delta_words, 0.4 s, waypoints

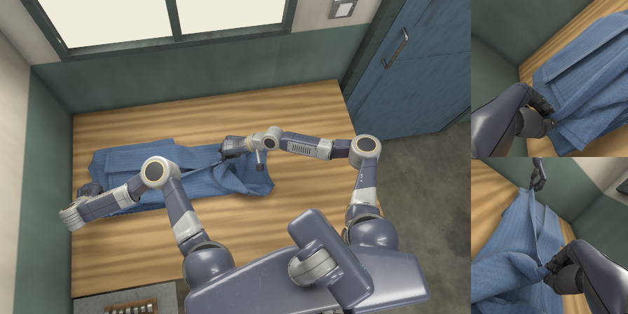R -17 1233 516, -26 97 1, -96 -26 7, 0, tips 13 44 124, 22 54 127, 3 46 124, -12 47 122, -28 48 109. L -471 1230 347, 0 100 -1, 18 -1 -98, 0, tips 14 -41 125, 19 -55 126, 4 -56 126, -12 -48 122, -28 -50 109. Base. Camera 1314, 1 92 39, 100 -2 0

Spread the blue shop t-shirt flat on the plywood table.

R left 4 up 27 near 38 ccw 5 tipleft 3t508535480i497474488m502492495 L right 5 up 17 near 23 close 1t506461479i500522490m501512495r500500500l500499499 B500500500
